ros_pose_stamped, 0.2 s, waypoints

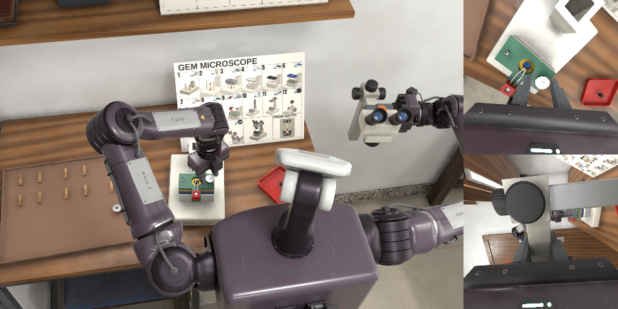R 483 -348 344, 15 99 0, 0 0 -100, 30. L 474 88 149, 0 -1 -100, 46 -89 1, 35. Base. Camera -357 224 1404, 58 -14 -81, -17 -98 4
right_pose: {position: {x: 0.4831, y: -0.3481, z: 0.3445}, orientation: {x: -0.706, y: 0.053, z: -0.054, w: 0.704}}
right_gripper: {position: 0.0297}
left_pose: {position: {x: 0.4742, y: 0.0879, z: 0.1490}, orientation: {x: 0.971, y: 0.239, z: 0.000, w: 0.005}}
left_gripper: {position: 0.0348}
base: {forward: 0.0000, left: 0.0000, turn_left: 0.000}

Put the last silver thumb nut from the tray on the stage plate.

right_pose: {position: {x: 0.4819, y: -0.3476, z: 0.3485}, orientation: {x: -0.708, y: 0.053, z: -0.052, w: 0.702}}
right_gripper: {position: 0.0000}
left_pose: {position: {x: 0.4744, y: 0.1100, z: 0.1595}, orientation: {x: 0.933, y: 0.360, z: -0.003, w: 0.007}}
base: {forward: 0.0003, left: -0.0004, turn_left: -0.001}
